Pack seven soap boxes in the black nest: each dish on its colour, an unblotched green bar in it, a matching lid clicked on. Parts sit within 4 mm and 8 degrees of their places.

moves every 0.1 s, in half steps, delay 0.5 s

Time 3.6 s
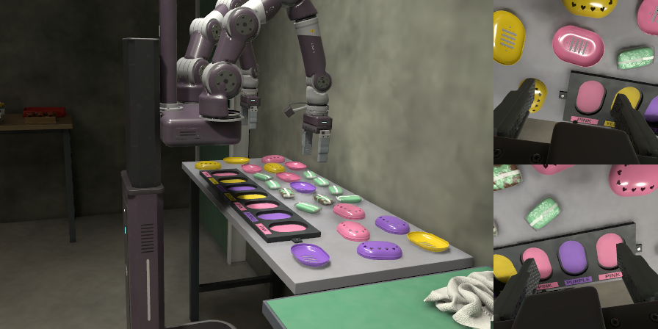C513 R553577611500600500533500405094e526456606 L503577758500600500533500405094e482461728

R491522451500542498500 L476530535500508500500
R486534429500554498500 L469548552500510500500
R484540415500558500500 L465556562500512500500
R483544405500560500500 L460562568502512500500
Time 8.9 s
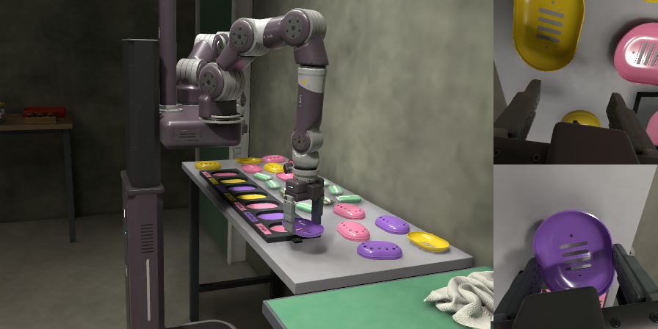C513 R538610553500600499422500437084e534483556 L491609781500600501517501401081e479490751

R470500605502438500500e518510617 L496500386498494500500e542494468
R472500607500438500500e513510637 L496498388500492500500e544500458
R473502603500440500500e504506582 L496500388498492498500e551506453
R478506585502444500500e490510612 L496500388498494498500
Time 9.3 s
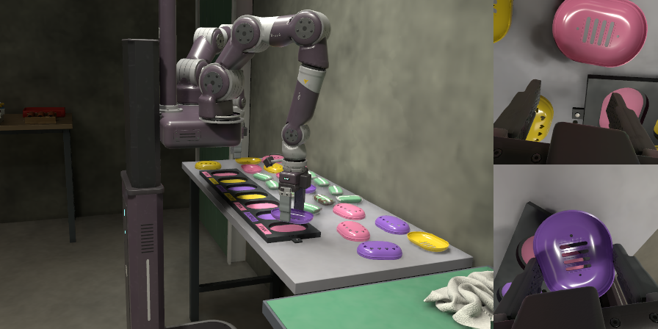C513 R533610574500600499456499410084e540483572 L490609758500600500522500402081e483484744

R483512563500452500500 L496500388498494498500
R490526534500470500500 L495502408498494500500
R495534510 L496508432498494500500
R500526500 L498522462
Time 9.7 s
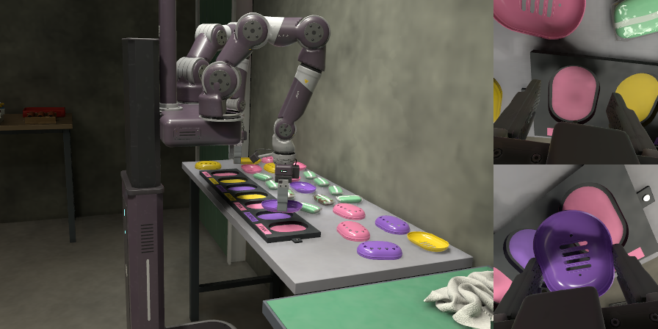C513 R527610595500600499499499400084e544485596 L490609735500600501527501404081e491483736

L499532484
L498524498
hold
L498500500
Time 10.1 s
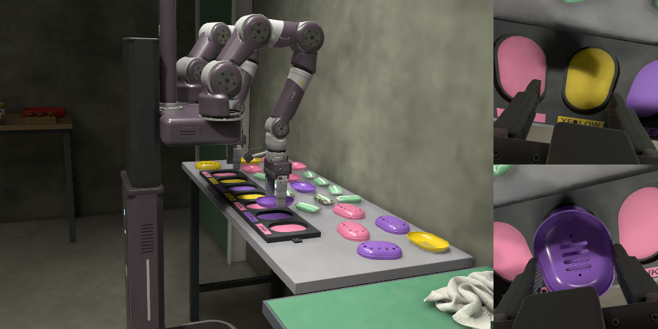C513 R523614609500600499533499406084e543491615 L489610712500600501532501405081e505487721

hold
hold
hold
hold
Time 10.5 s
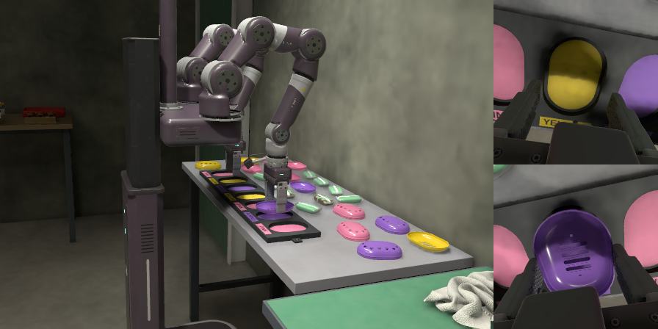C513 R524616609500600500533500406084e543492615 L489614709500600500533500406081e508492720

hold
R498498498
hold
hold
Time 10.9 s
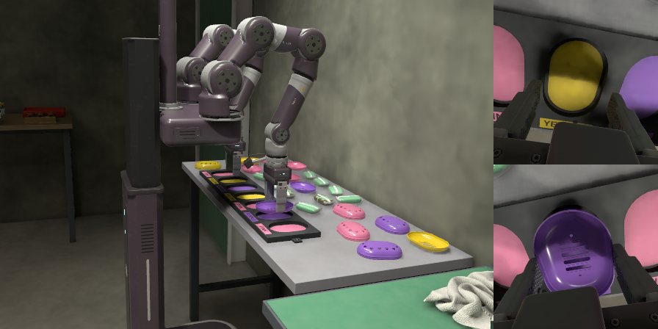C513 R524616609500600500533500405084e543492615 L489615709500600500533500406081e508492721

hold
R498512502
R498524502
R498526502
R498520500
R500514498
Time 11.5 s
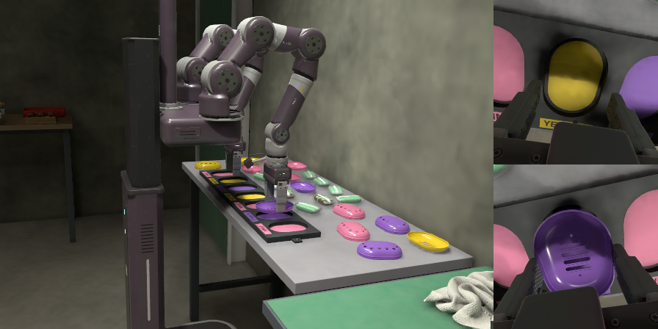C513 R524616609500600500533500405084e543492615 L489615709500600500533500405081e508492721

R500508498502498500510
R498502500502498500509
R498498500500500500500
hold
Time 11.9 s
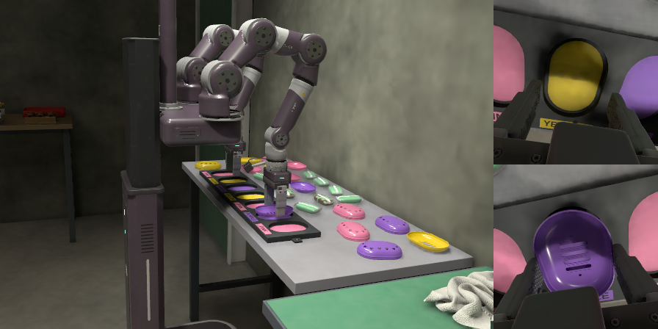C513 R524620609500600500533500405084e544496616 L489615709500600500533500405081e508492721

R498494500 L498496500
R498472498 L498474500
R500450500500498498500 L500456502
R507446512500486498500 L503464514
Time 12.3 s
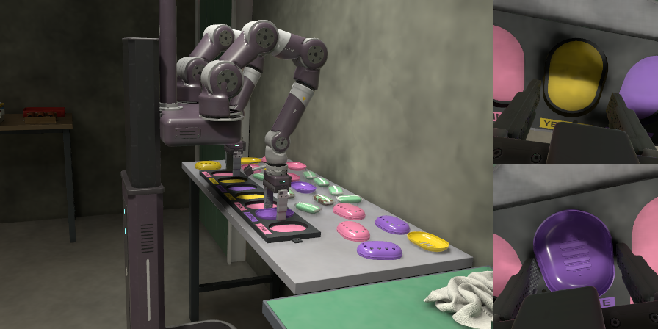C513 R524622609500600500533501406093e545499615 L489615709500600500533500405081e508492721

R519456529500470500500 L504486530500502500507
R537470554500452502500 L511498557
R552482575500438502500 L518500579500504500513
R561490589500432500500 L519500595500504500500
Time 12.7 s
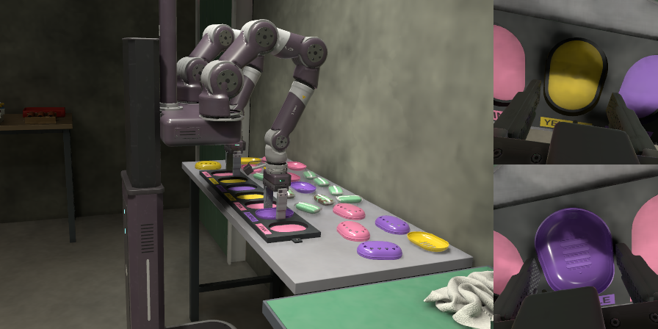C513 R524620609500600500533500406093e544496615 L489613709500600500533500406081e507490720

R565494594500432500500 L519500599500504500500
R567494594500434500500 L519500597502504500500
R567496592502434498500 L519498597502504500500
R567498590502434498500 L521498597502504500500
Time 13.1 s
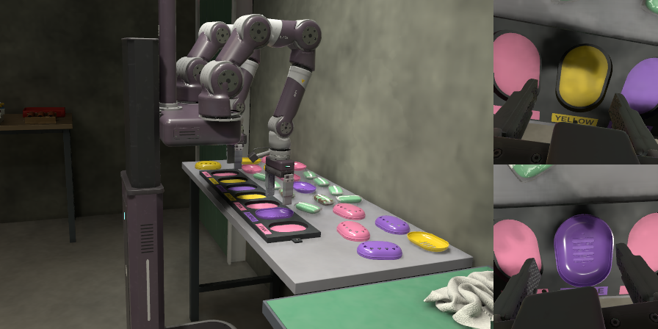C513 R528611615500600500551500414093e540485620 L490608715500600500532500405088e502484725

R565500592502432500500 L521498597502504500500e480512529
R565498594502432500500 L523498597500504500500
R563496589502434498500 L521496599500504500500
R554496573500438498500 L519496599502504500500
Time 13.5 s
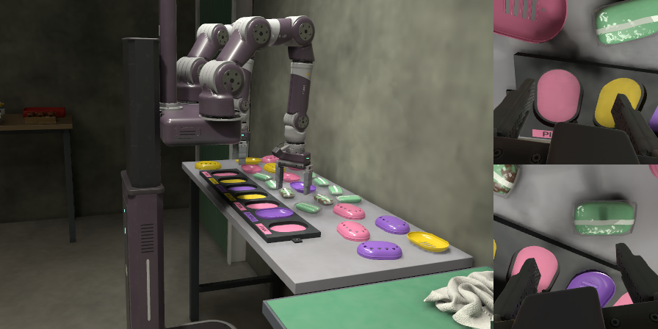C513 R543609637500600500589500454093e536483633 L495609738500600499529499404094e492483737

R537500550500448500500 L517498593502504500500
R519500525502468500500 L514498577502504500500
R506498506 L511498555502504500500
R500498498 L505498526
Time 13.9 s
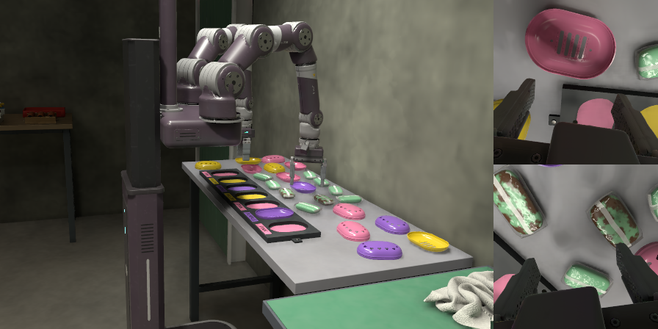C513 R556610653499600500600501495093e536487638 L499609756500600499526499403094e489485742

L502496508
L498498498
hold
hold
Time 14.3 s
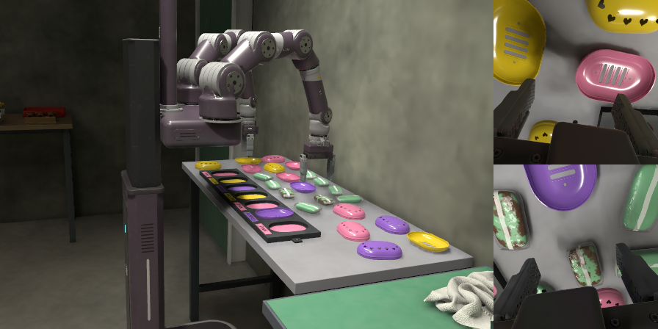C513 R565609665499600499595501531093e537492642 L503609776500600499523499403094e487490748

hold
B500504500
B500516500
B500530501
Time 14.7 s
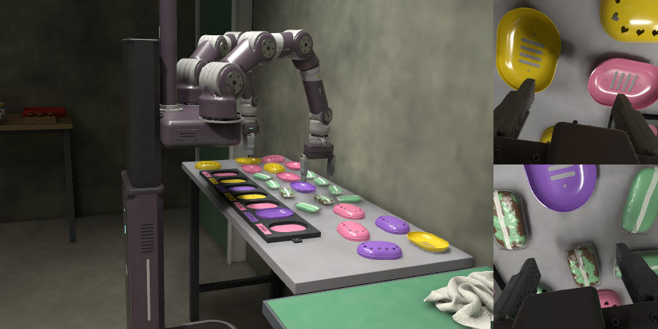C513 R565609666500600500595500532093e537492642 L504608779500600499522499402094e487491749

B500541501
B500542501
B500535501
B500518501
hold
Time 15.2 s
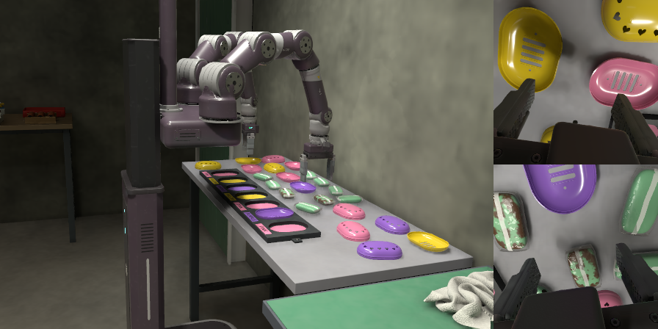C513 R564609667500600501595500532093e536492645 L503608781500600500522500403094e486491751

R503498484502500500500
hold
hold
hold
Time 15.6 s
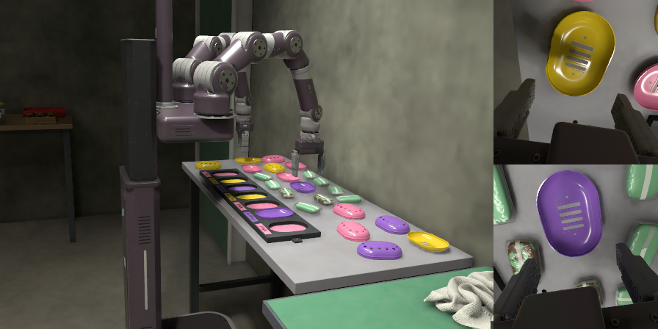C513 R558609685500600499595500532093e531492660 L497609798500600499523499403094e481491767

hold
hold
hold
hold
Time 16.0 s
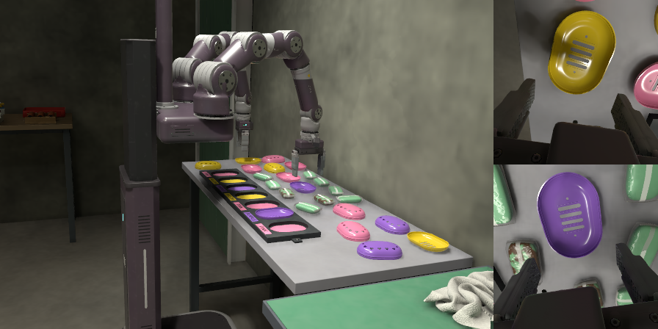C513 R559609683500600501595500532093e531492661 L497608797500600500523500403094e481491767

hold
R493520516
R488542531
R488552531500498500500
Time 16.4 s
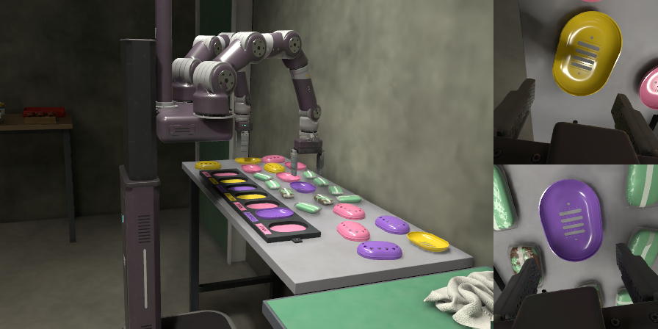C513 R558609685500600500595500532093e531492661 L497609798500600499523499403094e480491768

R491548524
R495540512
R498530502
R498518498
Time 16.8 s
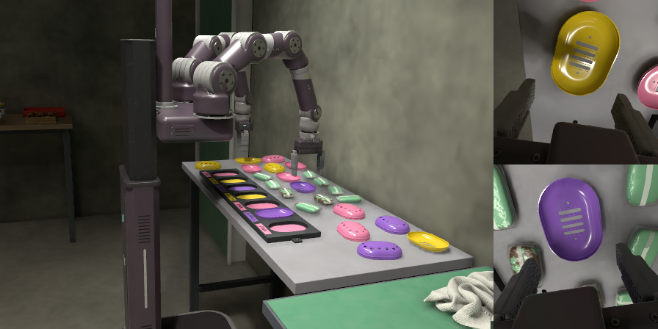C513 R558611686500600500595500532093e531493662 L497609798500600500523500403094e480491768

R498508498500500498488
R498502498
hold
hold
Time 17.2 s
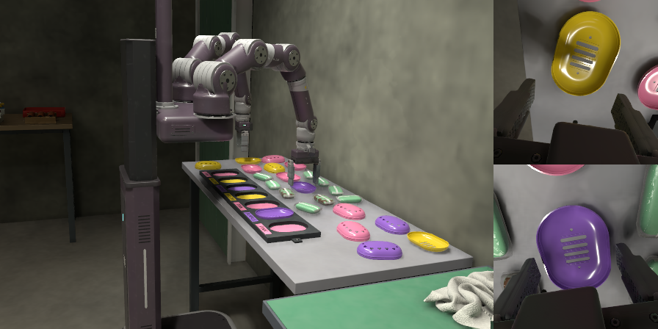C513 R556621691500600499594501533093e531503667 L497609798500600500523500403094e480491768

R498494498
R498472498500500500496
R498448498502502500500
R486440495500516500500
